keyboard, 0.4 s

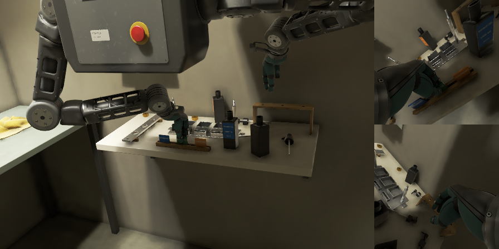R 258 338 1098, 0 100 -1, 7 1 100, 18, tips 15 30 125, 24 63 125, 6 63 125, -10 40 66. L -70 508 1101, 0 100 0, -43 0 -90, 0, tips 15 -40 124, 24 -54 125, 8 -53 126, -10 -40 63. Base. Camera 545, -4 38 92, 100 10 0

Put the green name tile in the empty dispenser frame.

L> d2 r23 w27 i1 j2 thumb 0 -1 -1 index -1 2 -2 middle 0 1 -1 ring 0 0 -5
